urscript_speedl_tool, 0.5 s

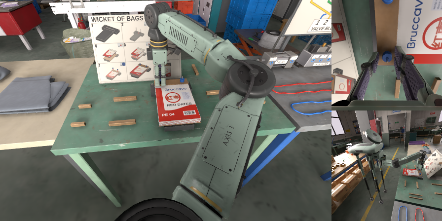R -26 378 570, 0 100 0, 11 0 -99, 33. Base. Camera 449, 0 71 70, 100 0 0

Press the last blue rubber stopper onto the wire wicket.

speedl(in_tool([0.001, 0.012, -0.068, 0.00, 0.00, 0.00]), a=5)
rq_move(101)
set_base([0.000, 0.000, 0.000])
